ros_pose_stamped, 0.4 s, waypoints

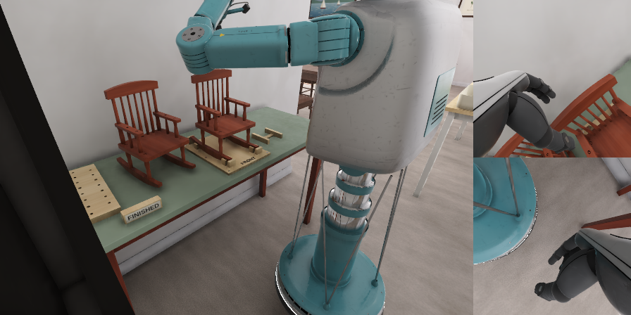R 36 -299 458, -66 -6 -75, 74 7 -67, 24, tips 15 19 124, 16 74 126, 6 43 74. L 552 186 1143, 5 -2 -100, -100 4 -6, 73, tips 15 -3 125, 23 -91 125, 7 -91 126. Base. Camera -255 811 1260, 64 -60 -49, -68 -73 0
right_pose: {position: {x: 0.0357, y: -0.2988, z: 0.4579}, orientation: {x: -0.631, y: -0.689, z: 0.263, w: 0.241}}
right_gripper: {position: 0.0244}
right_thumb: {thumb_x: 0.0152, thumb_y: 0.0194, thumb_z: 0.1242}
right_index: {index_x: 0.0156, index_y: 0.0741, index_z: 0.1257}
right_middle: {middle_x: 0.0063, middle_y: 0.0435, middle_z: 0.0745}
left_pose: {position: {x: 0.5520, y: 0.1862, z: 1.1427}, orientation: {x: -0.692, y: 0.721, z: -0.026, w: 0.013}}
left_gripper: {position: 0.0731}
left_thumb: {thumb_x: 0.0145, thumb_y: -0.0030, thumb_z: 0.1248}
left_index: {index_x: 0.0234, index_y: -0.0912, index_z: 0.1254}
left_middle: {middle_x: 0.0067, middle_y: -0.0910, middle_z: 0.1255}
base: {forward: 0.0000, left: 0.0000, turn_left: 0.000}

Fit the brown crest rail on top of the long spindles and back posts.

right_pose: {position: {x: 0.0354, y: -0.2988, z: 0.4574}, orientation: {x: -0.631, y: -0.689, z: 0.263, w: 0.241}}
right_gripper: {position: 0.0245}
right_thumb: {thumb_x: 0.0149, thumb_y: 0.0187, thumb_z: 0.1244}
right_index: {index_x: 0.0152, index_y: 0.0747, index_z: 0.1252}
right_middle: {middle_x: 0.0063, middle_y: 0.0435, middle_z: 0.0741}
left_pose: {position: {x: 0.4713, y: 0.2420, z: 1.1374}, orientation: {x: -0.656, y: 0.753, z: -0.037, w: 0.028}}
left_gripper: {position: 0.0960}
left_thumb: {thumb_x: 0.0155, thumb_y: 0.0120, thumb_z: 0.1238}
left_index: {index_x: 0.0235, index_y: -0.1050, index_z: 0.1249}
left_middle: {middle_x: 0.0067, middle_y: -0.1060, middle_z: 0.1255}
base: {forward: 0.0003, left: 0.0004, turn_left: 0.000}
